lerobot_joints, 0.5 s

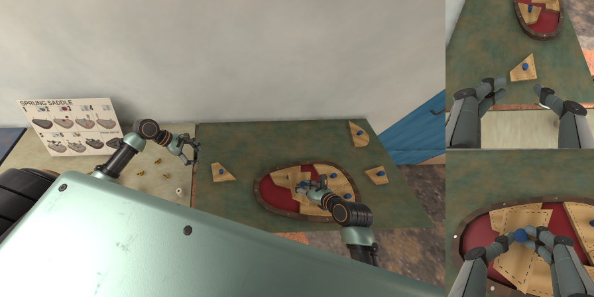R joints -25 23 121 30 -57 75, 417 -250 108, 56 25 -79, 40 -91 0, 13, tips 0 -15 145, 12 16 146, -12 14 146. L joints -11 35 114 69 -80 28, 400 221 160, 16 -61 -78, -97 -26 0, 44, tips 0 31 146, 12 -30 146, -12 -30 146. Torso joints 830. Base. Camera 116 20 776, 49 14 -86, 28 -96 0
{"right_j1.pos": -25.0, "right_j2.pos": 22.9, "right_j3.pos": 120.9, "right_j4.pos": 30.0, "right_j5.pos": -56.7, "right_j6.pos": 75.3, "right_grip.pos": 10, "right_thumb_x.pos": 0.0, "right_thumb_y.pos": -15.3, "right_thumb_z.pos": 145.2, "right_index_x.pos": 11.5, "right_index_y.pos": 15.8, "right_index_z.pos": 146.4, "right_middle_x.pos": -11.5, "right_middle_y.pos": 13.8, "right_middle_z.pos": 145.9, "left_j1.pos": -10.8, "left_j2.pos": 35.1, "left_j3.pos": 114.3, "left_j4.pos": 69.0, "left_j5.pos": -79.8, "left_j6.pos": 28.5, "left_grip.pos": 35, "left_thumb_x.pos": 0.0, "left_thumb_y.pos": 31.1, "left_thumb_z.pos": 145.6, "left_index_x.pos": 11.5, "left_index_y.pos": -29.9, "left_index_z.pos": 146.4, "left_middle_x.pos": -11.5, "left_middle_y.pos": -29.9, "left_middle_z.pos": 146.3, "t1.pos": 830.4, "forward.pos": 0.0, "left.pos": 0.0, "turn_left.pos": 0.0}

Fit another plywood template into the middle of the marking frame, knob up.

{"right_j1.pos": -25.0, "right_j2.pos": 14.0, "right_j3.pos": 121.7, "right_j4.pos": 9.0, "right_j5.pos": -57.9, "right_j6.pos": 97.0, "right_grip.pos": 0, "right_thumb_x.pos": 0.0, "right_thumb_y.pos": 1.3, "right_thumb_z.pos": 138.2, "right_index_x.pos": 11.5, "right_index_y.pos": 1.0, "right_index_z.pos": 140.5, "right_middle_x.pos": -11.5, "right_middle_y.pos": 2.9, "right_middle_z.pos": 141.9, "left_j1.pos": -10.7, "left_j2.pos": 35.0, "left_j3.pos": 114.3, "left_j4.pos": 68.9, "left_j5.pos": -79.9, "left_j6.pos": 28.5, "left_grip.pos": 35, "left_thumb_x.pos": 0.0, "left_thumb_y.pos": 31.6, "left_thumb_z.pos": 145.5, "left_index_x.pos": 11.5, "left_index_y.pos": -30.0, "left_index_z.pos": 146.3, "left_middle_x.pos": -11.5, "left_middle_y.pos": -29.2, "left_middle_z.pos": 146.2, "t1.pos": 830.5, "forward.pos": 0.0, "left.pos": 0.0, "turn_left.pos": 0.0}
